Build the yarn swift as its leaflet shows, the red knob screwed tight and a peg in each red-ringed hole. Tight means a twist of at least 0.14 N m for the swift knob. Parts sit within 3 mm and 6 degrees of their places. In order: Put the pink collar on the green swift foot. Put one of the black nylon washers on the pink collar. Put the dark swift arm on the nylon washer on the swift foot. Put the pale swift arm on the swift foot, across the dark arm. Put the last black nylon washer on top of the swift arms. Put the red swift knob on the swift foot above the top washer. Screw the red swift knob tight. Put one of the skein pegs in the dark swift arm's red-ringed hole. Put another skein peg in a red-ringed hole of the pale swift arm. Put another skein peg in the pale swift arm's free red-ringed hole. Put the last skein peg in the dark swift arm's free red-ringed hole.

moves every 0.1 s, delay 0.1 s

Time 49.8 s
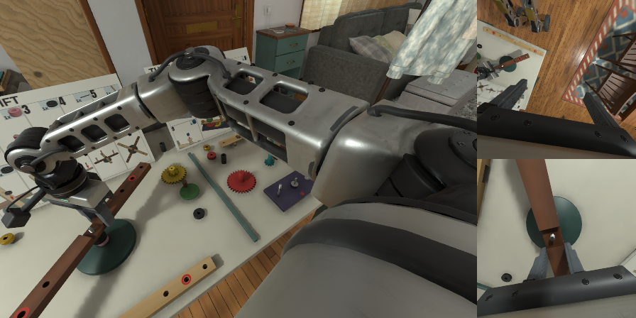C543 R421610312500600499402501522031e488533327 L375493213500600500429500430110e421472169 E455544

R500505500
R500505500
R500505500
R500505500
hold
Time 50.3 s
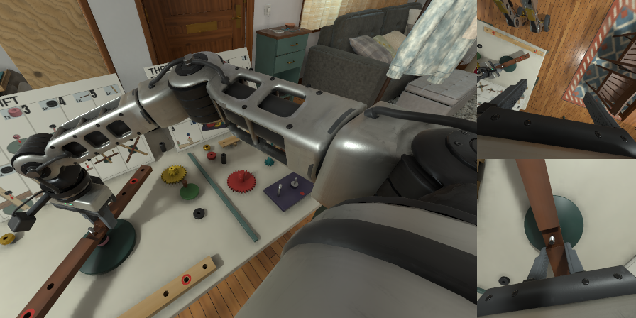C543 R421613312501600499402501522031e487535326 L375493213500600500429500430110e421472169 E455544

hold
hold
R500500500500500500517
hold
hold
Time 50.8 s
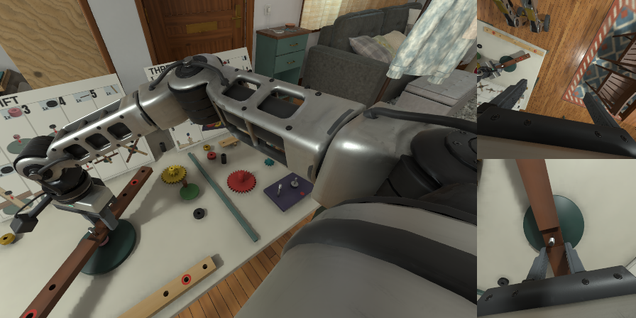C543 R421614312500600500402501522047e487536326 L375493213500600500429500430110e421472169 E455544

hold
R500496500
R500488500501500501500
R501478497501501501500
R505468491500503500500
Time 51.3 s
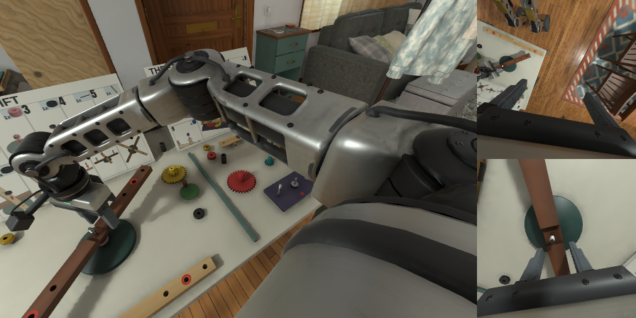C543 R421609312499600500403499522048e488532327 L375493213500600500429500430110e421472169 E455544

R511468482500507500500
R518477469500512500500
R523487461500516500500
R524494461500518500500
R523498463500519499500
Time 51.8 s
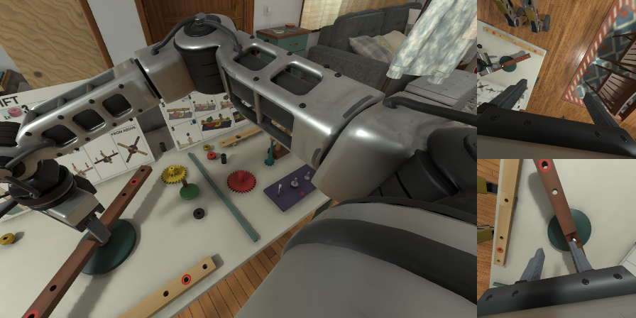C543 R429598297499600501409499541048e491524329 L375493213500600500429500430110e421472170 E455544

R521500464499519499500e496491495
R521502464499518500500e494491493
R522504463500518500500
R522508463500518500500
R521516464499518500500
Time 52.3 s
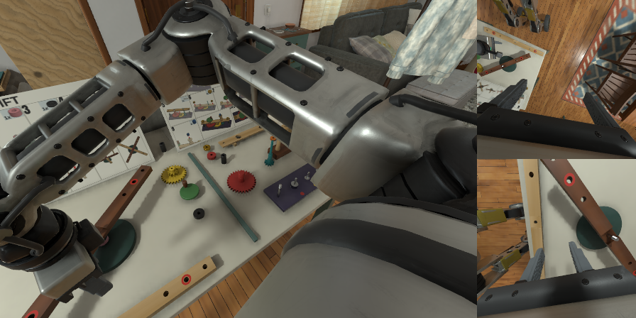C543 R441599277499600501428499570048e489519326 L375493213500600500429500430110e421472169 E455544

R518523470499515500500
R511527482500510499500
R504524492500505500500
R501517498
R500511500
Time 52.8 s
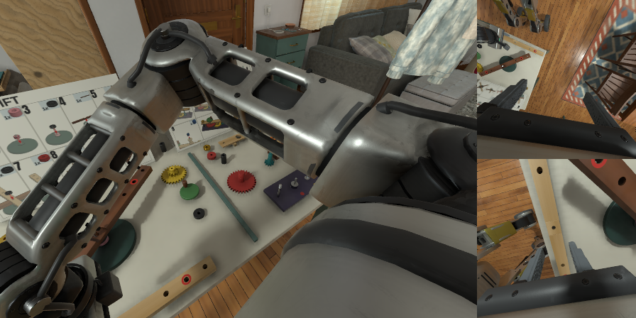C543 R447611266500600501443499582048e483525321 L375493213500600500429500430110e421473169 E455544

R500506500
R500503500
hold
hold
hold
R499507500
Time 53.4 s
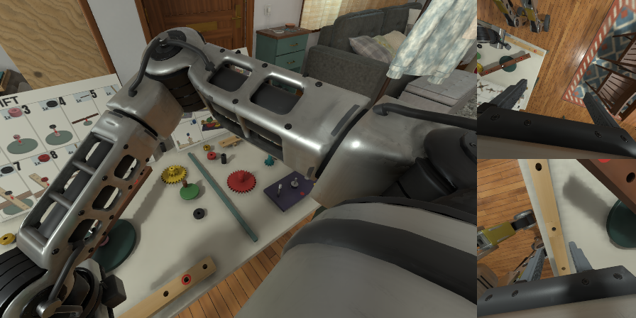C543 R447614266499600501443499582048e482527321 L375493213500600500429500430110e421473169 E455544

R499514501499501499500
R499520501
R499523500
R500521500
R500515500
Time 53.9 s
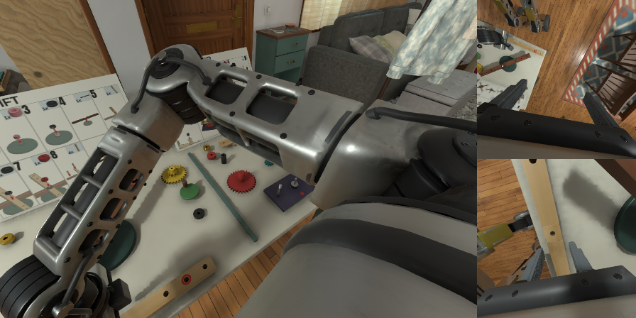C543 R447622267501600500444500583048e481532320 L375493213500600500429500430110e421473169 E455544

R500508500
hold
R500500500
R500500500500500500460
R500500500500500500460
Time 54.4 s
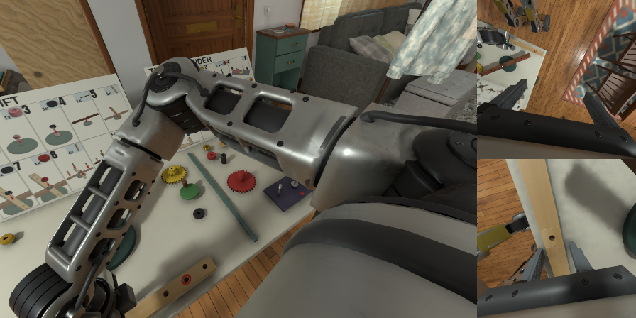C543 R447626267500600500444500583048e481535319 L375493213500600500429500430110e421473169 E455544

R500500500500500500460
R500500500500500500490
R500500500500500500490
R500500500500500500490
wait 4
R500491500
R500481500
R499469500e503477503
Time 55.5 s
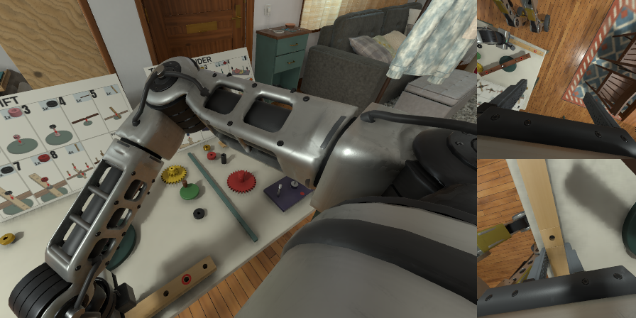C543 R447625267501600500444500583031e481534319 L375493213500600500429500430110e421472169 E455544

R499460501
R498454504
R496453508500501500500
R491461516500506500500
R487472523500512500500
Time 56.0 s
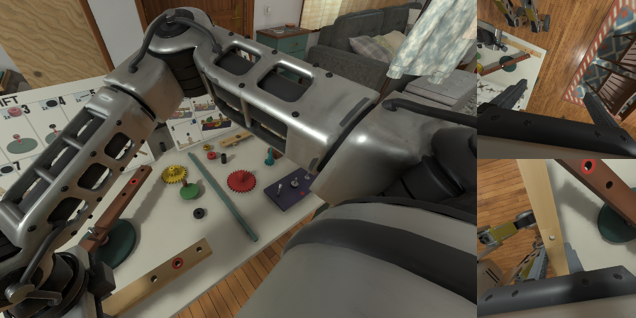C543 R445601269500600500445500584031e486518323 L375493213500600500429500430110e421472170 E455544

R485483526500516500500
R485490525500518500500
R486495523500518500500
R487498523500517501500
R487500523500517501500
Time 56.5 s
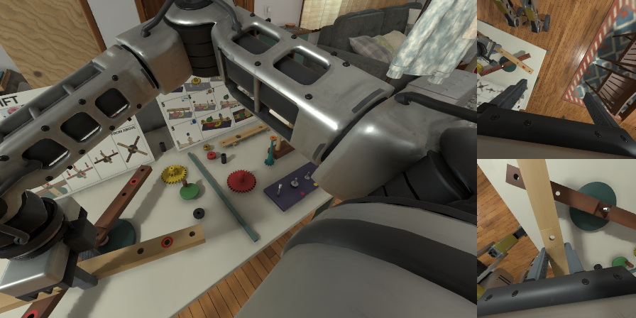C543 R438594283500600500473500596031e491517327 L375493213500600500429500430110e421472170 E455544

R487500522500518500500
R487500523501518500500
R487501524501517500500
R486502525500517501500
R486504524500516501500
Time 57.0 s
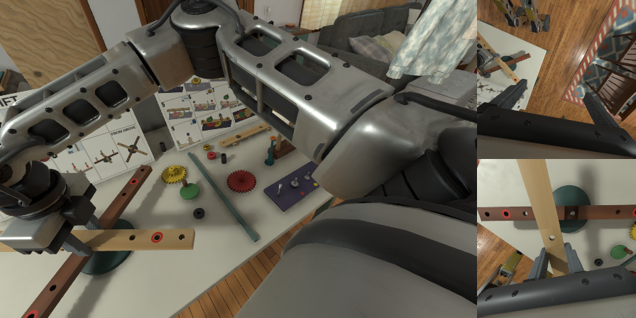C543 R431594294500600500503500600031e491518328 L375493213500600500429500430110e421472170 E455544

R488509520500511500500
R492513514500506500500
R496513507
R498510502
R500507500
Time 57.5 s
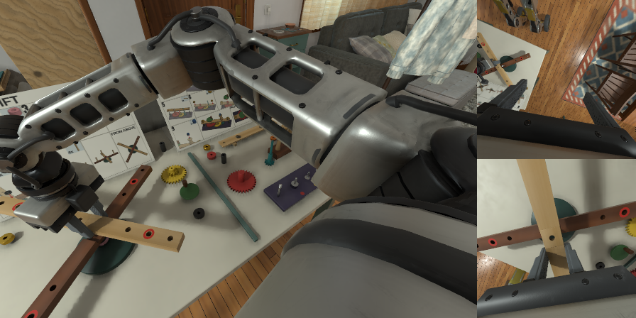C543 R426599303500600500521500598031e491523328 L375493213500600500429500430110e421472170 E455544

R500503500
R500501500500501500500
hold
hold
hold
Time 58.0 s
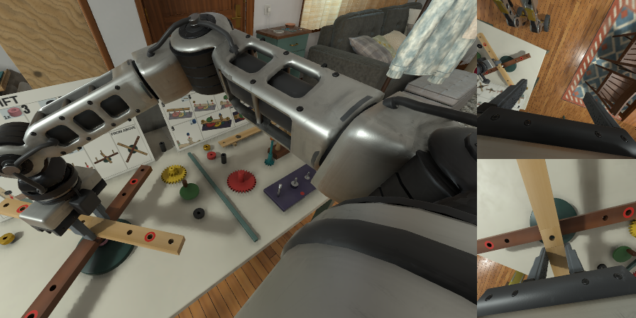C543 R426601303500600500522500598031e490524328 L375493213500600500429500430110e421472170 E455544

hold
R500501500
R501503500
R501504500e499498499
R500505500
R499505500
R500505499
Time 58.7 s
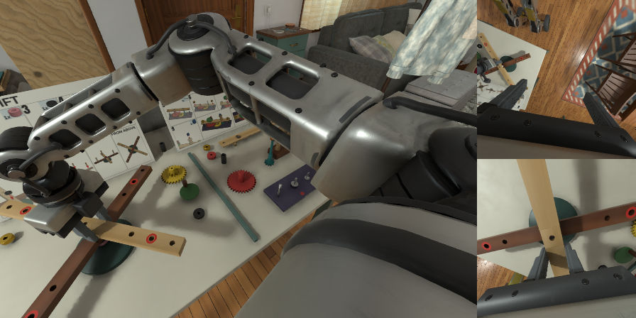C543 R426604303500600500522500598031e490524328 L375493213500600500429500430110e421472170 E455544

R500505499
R500505500
R500505500
R500505500
R500505500
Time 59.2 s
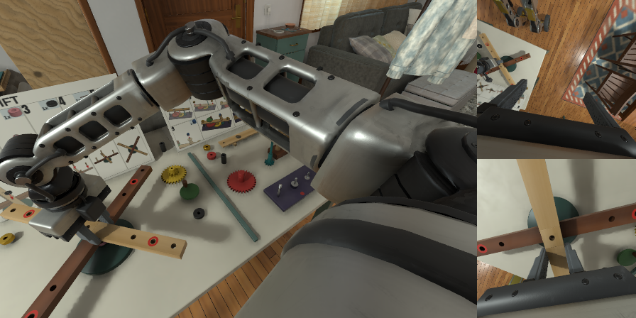C543 R426607303500600500522500598031e489526327 L375493213500600500429500430110e421472170 E455544

R500505500
R500505500
R500505500
R500505500
R500504500
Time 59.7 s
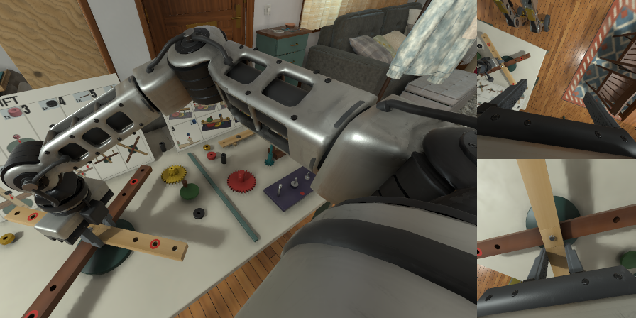C543 R426610303500600500522500598031e489527327 L375493213500600500429500430110e421472170 E455544

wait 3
R500500500
hold
R500502500
R500503500
R500504500
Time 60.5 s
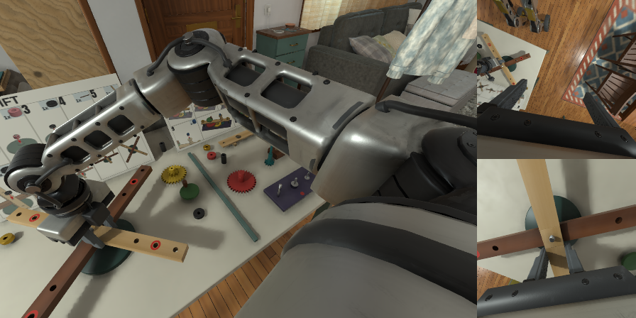C543 R426611303500600500522500598031e488529327 L375493213500600500429500430110e421472170 E455544

R500504500
R501505501
R501507501
R500500500
hold
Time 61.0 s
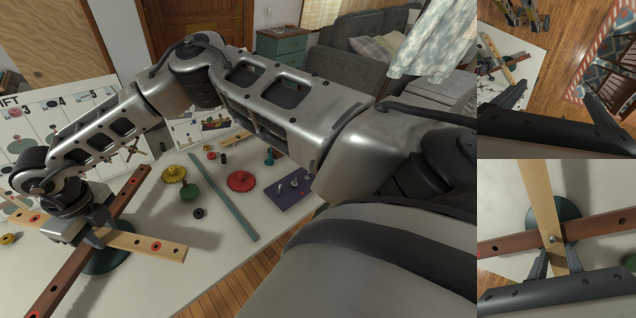C543 R426612303499600499522501598031e488529327 L375493213500600500429500430110e421473170 E455544

R500500500
hold
hold
hold
R501498501
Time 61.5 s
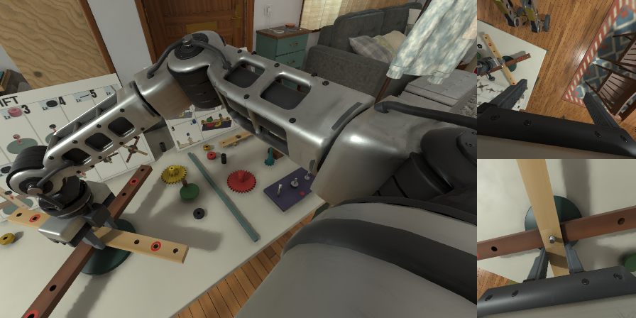C543 R426612303500600500522500598031e488529327 L375493213500600500429500430110e421472170 E455544

R501497501
hold
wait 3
R500500500
R500501500
R500504500
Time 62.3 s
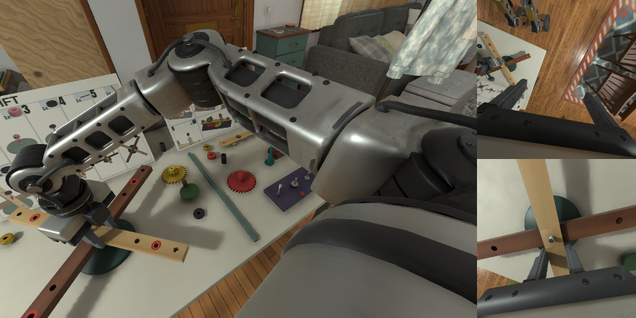C543 R426611303500600500522500598031e489529327 L375493213500600500429500430110e421472170 E455544

R500505500
R500505500
R500504500
hold
hold
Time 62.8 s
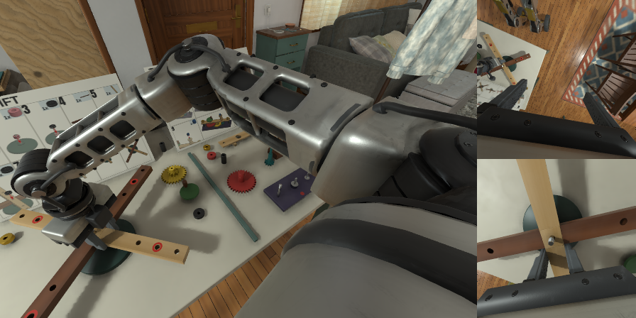C543 R426614303500600500522500598031e488530327 L375493213500600500429500430110e421472170 E455544

R500499500
hold
R500500500500500500517
R500500500
hold
hold
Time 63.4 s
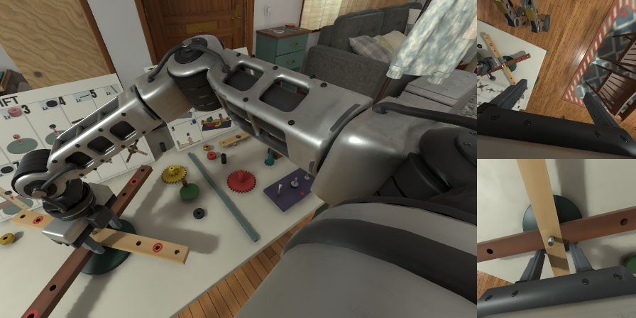C543 R426614303500600500522500598048e488530327 L375493213500600500429500430110e421472170 E455544

R500495500
R500486500
R504476502
R512467506501499501500
R524468512500498501500
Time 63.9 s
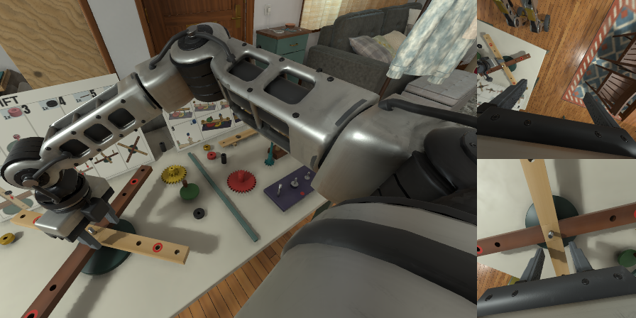C543 R429604304499600500521500598048e492524329 L375493213500600500429500430110e421472170 E455544

R537479518500496500500
R546489522500494499500
R549495524500493499500
R549500525500493499500e549494519
R550504525500494500500e550497515
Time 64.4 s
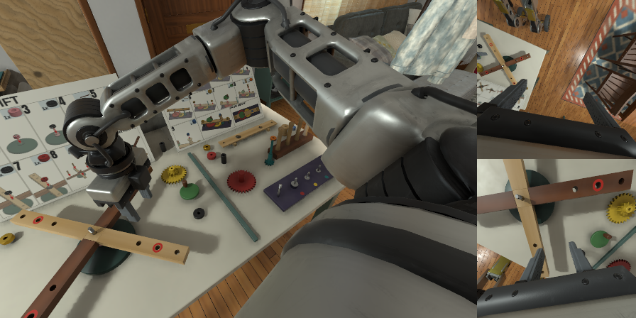C543 R450597315499600500512500599048e510518339 L375493213500600500429500430110e421472170 E455544

R548509523500494500500e549502512
R545516522500494499500e545507509
R535523517500495499500
R521528510500497499500
R509525505
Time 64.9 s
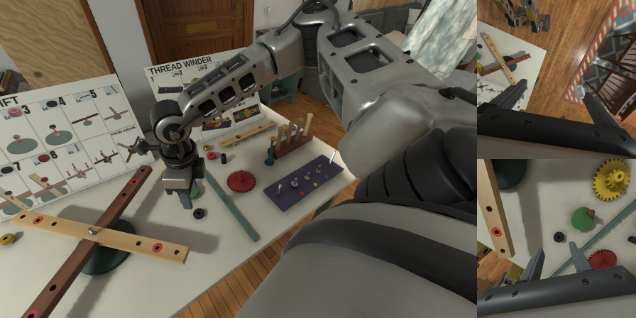C543 R472606325499600500502500600048e534520345 L375493213500600500429500430110e421472169 E455544

R503518502
R500511500500500500500
R500506500
R500503500
hold
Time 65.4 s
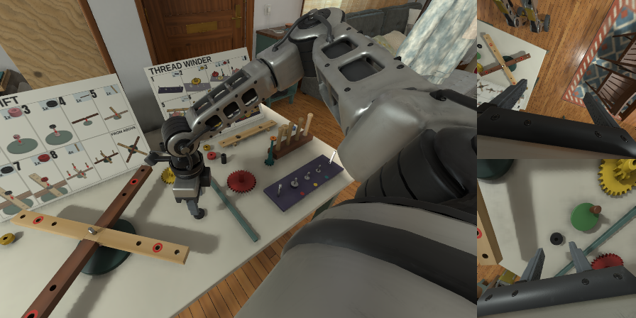C543 R474613326500600500501500600048e535525345 L375493213500600500429500430110e421472169 E455544

hold
hold
R500507500
R499515500
R499522500
R499524500
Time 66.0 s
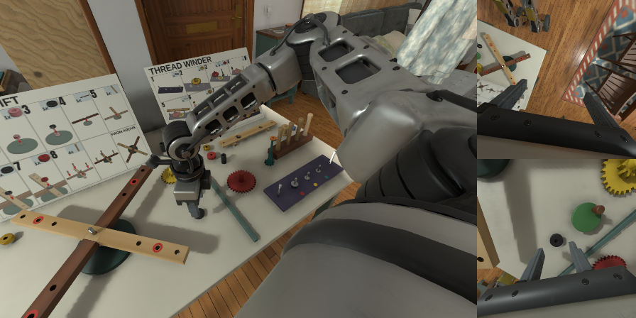C543 R473616326500600500501500600048e533526346 L375493213500600500429500430110e421472170 E455544

R499521500
R499516501e498514501
R500508500e503511500
hold
R500500500
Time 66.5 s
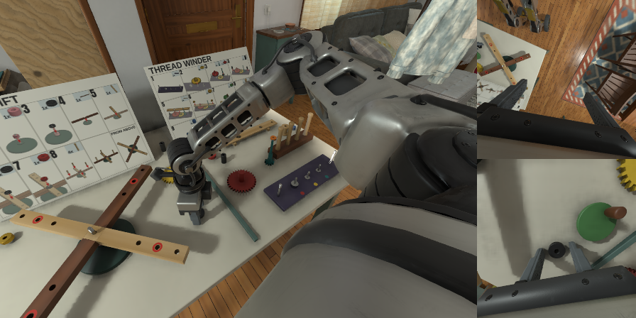C543 R473626326500600500501500600048e532533346 L375492213500600500429500430110e421472170 E455544

hold
R500500500500500500460
R500500500500500500460
R500500500500500500463
hold
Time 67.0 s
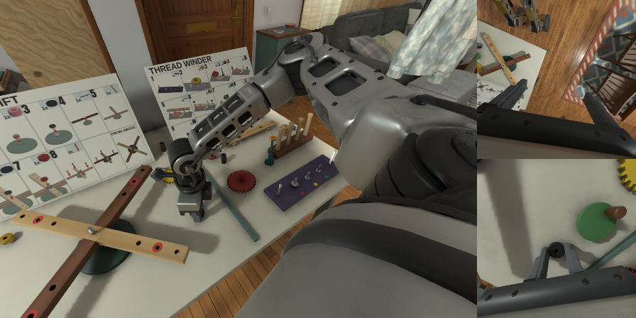C543 R473626326500600500501500600030e532533346 L375492213500600500429500430110e421472170 E455544

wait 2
R500490500
R500479500499500499500
R500466500
R498458499
R489454496
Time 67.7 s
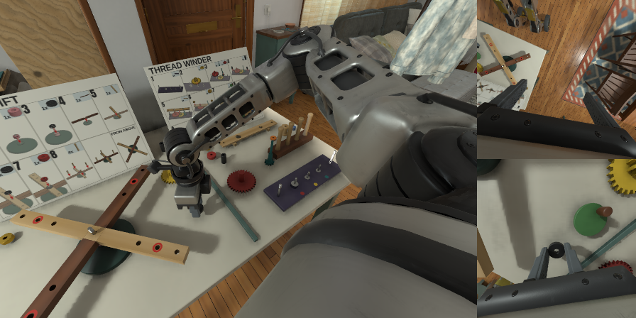C543 R473617326500600499501501600030e534529346 L375492213500600500429500430110e421472170 E455544

R478456492
R465466486e467481494
R456478482
R451488480
R450493480
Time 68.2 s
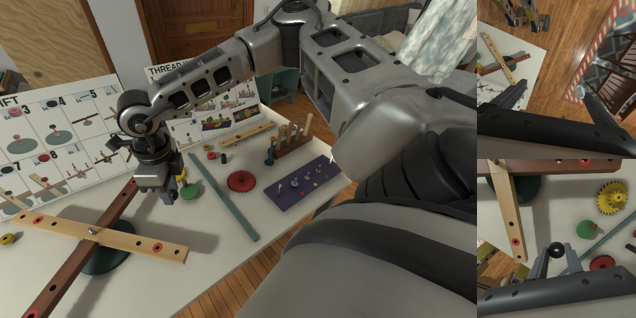C543 R459598321501600499501501600030e523520343 L375493213500600500429500430110e421472170 E455544

R449496480
R449498480
R450499480501499501500
R452501481
R462507485
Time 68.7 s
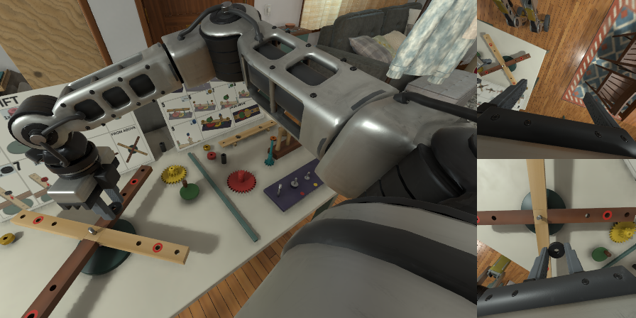C543 R431595310501600500501500600030e497522333 L375493213500600500429500430110e421472169 E455544

R474512490500500501500
R486513496
R496512500
R500509501
R500505501
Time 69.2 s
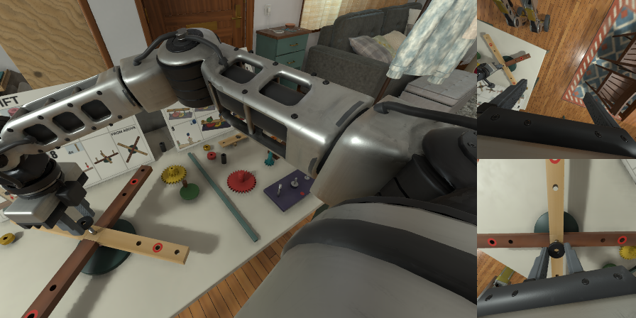C543 R419601305500600500501500600030e486528325 L375493213500600500429500430110e421472169 E455544

hold
hold
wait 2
R500501499
R500503499
R500505499
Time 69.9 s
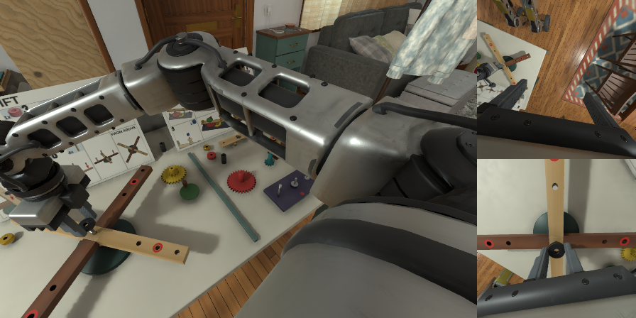C543 R419602305500600500501500600030e486528324 L375493213500600500429500430110e421472170 E455544

R500505500
R500505500
R500505500
R500505500
R500504500
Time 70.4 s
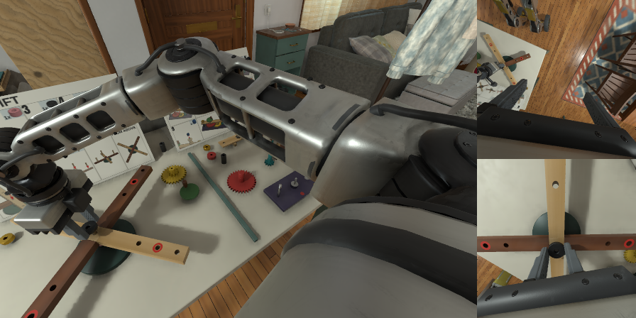C543 R419605305500600500501500600030e485530324 L375493213500600500429500430110e421472169 E455544

R500504500
R501505500
R501505500
R501504500
R500502501
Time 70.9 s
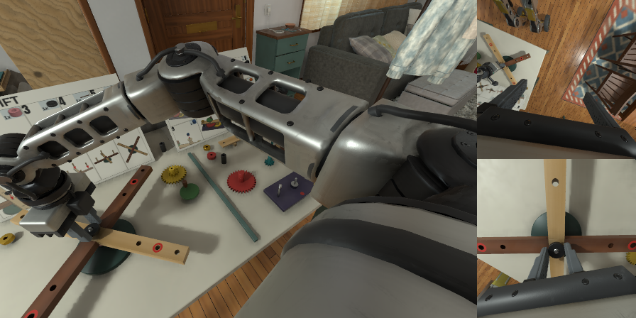C543 R419607305500600500501500600030e485531324 L375493213500600500429500430110e421472169 E455544

R499501501
R498501500
R499501499
R500501499
R501501499
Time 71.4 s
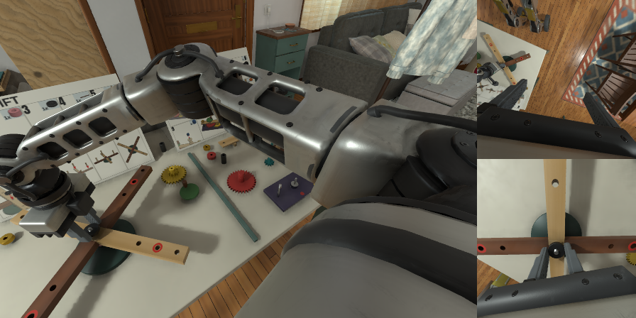C543 R419607305500600500501500600030e485532324 L375493213500600500429500430110e421472169 E455544

R502500500
R501501501
R500503501
R500505500
R500505500
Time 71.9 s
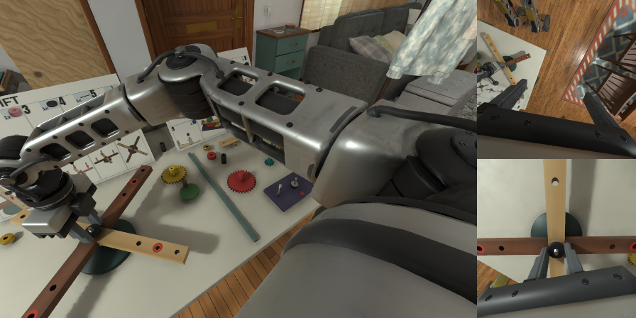C543 R419609305500600500501500600030e485532324 L375493213500600500429500430110e421472170 E455544

R500503500
hold
hold
R500500500500500500518
hold
hold
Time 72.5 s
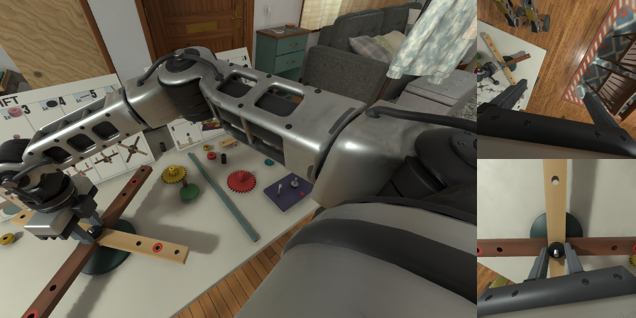C543 R419610305500600500501500600039e485533324 L375493213500600500429500430110e421472170 E455544

hold
R499499500
R499491500
R501482502
R507475509
R514474518e517479514
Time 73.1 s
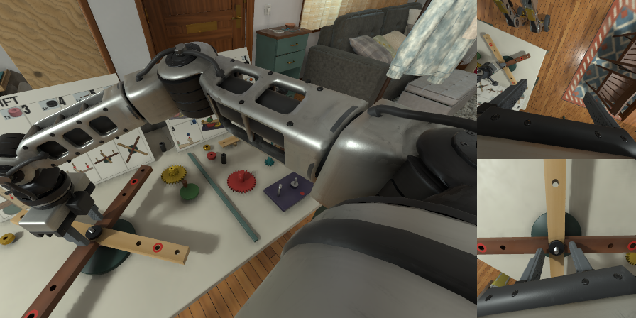C543 R419605306500600500501500600048e487529326 L375493213500600500429500430110e421473170 E455544

R522481530e525483520
R528491539500500500504
R531497543
R532499543
R532500542
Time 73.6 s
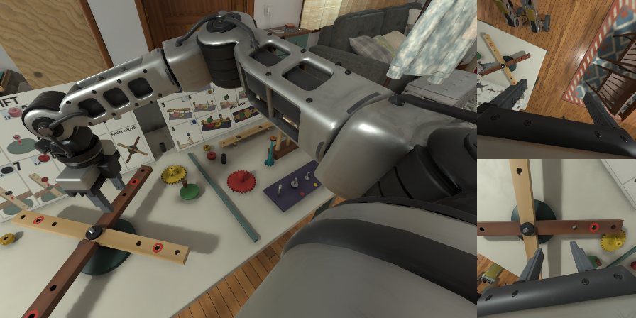C543 R431598322500600500501500600052e500524335 L375493213500600500429500430110e421473169 E455544

R531500543
R531500544
R532501543
R532501543500500500503
R531501543
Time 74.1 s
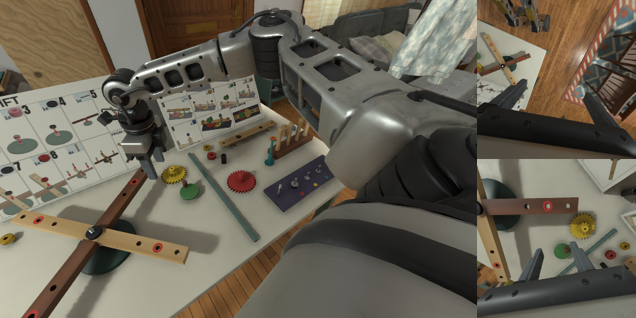C543 R449598345500600500501500600052e519525343 L375493213500600500429500430110e421473169 E455544

R531500543500501500495e526498504
R532501542e522498503
R531502543e519505503
R531506542e517507502
R529514539
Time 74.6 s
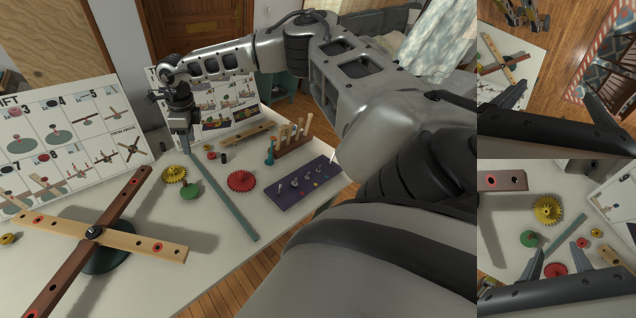C543 R466598369499600499501501600050e532526346 L375493213500600500429500430110e421472170 E455544

R525521534
R517526523501500499500
R508526512
R502521504
R500514500
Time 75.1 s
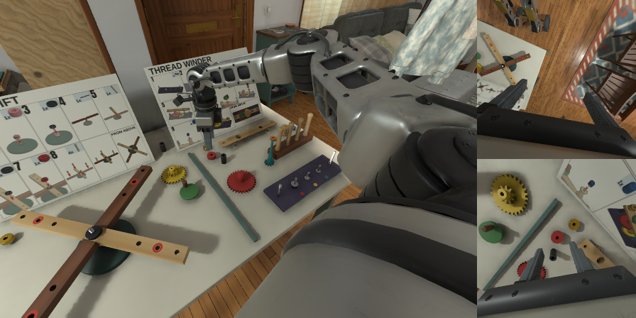C543 R478611384500600500501500600050e534533346 L375493213500600500429500430110e421472169 E455544

R499508499
R500504500
R500502500
hold
hold
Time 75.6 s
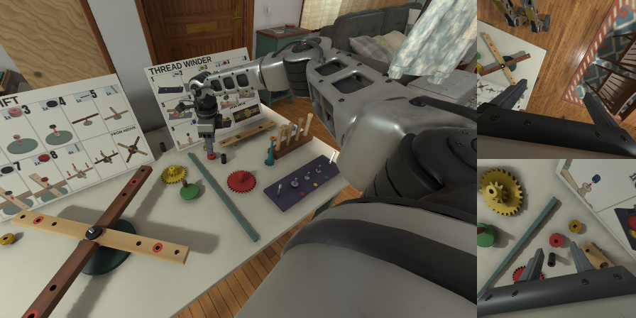C543 R478614384500600500501500600050e534534346 L375493213500600500429500430110e421472169 E455544

hold
R499506500
R499513500
R499519500500500501500
R499521500
